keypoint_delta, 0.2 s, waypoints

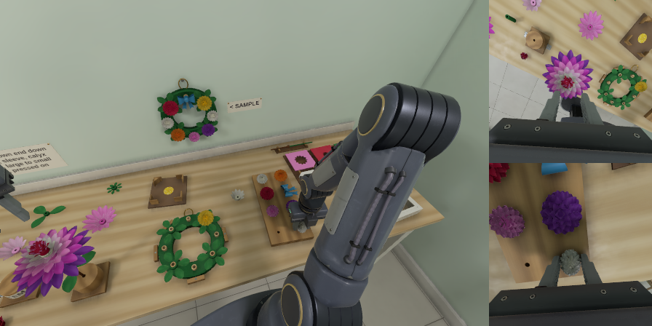R 197 687 369, 0 100 0, 99 0 13, 35. L -458 380 214, 0 100 0, 77 0 63, 36. Base. Camera 723, 0 72 70, 100 0 0

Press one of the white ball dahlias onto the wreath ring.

R500500500504500500496500499 B500500500
